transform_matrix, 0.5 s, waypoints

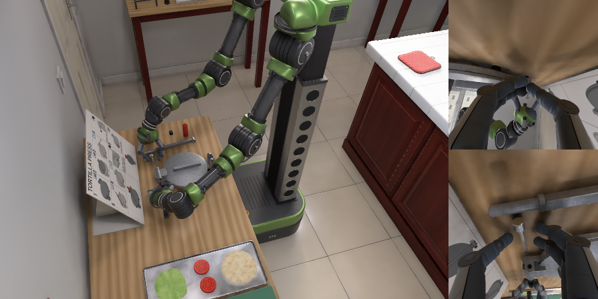R 618 130 901, -2 34 -94, -100 -2 1, 33, tips 0 -25 145, 12 28 147, -12 23 147. L 610 317 919, -10 -82 -57, 100 -9 -4, 4, tips 0 13 145, 12 -2 144, -12 -15 146. Base. Camera 640 1238 2133, -20 -64 -74, -96 28 2
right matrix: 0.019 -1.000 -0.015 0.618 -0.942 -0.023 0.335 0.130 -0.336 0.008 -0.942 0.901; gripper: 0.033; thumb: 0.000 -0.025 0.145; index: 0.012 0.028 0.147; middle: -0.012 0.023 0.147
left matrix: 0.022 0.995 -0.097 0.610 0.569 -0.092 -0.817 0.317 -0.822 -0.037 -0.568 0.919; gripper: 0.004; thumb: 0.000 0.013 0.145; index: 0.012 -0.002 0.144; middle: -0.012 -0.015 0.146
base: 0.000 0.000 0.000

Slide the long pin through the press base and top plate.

right matrix: 0.067 -0.998 -0.003 0.619 -0.990 -0.067 0.124 0.123 -0.124 -0.005 -0.992 0.897; gripper: 0.034; index: 0.012 0.030 0.148; middle: -0.012 0.024 0.147
left matrix: 0.022 0.995 -0.097 0.611 0.569 -0.092 -0.817 0.317 -0.822 -0.038 -0.568 0.919; gripper: 0.000; thumb: 0.000 0.008 0.143; index: 0.012 -0.002 0.145; middle: -0.012 -0.006 0.143
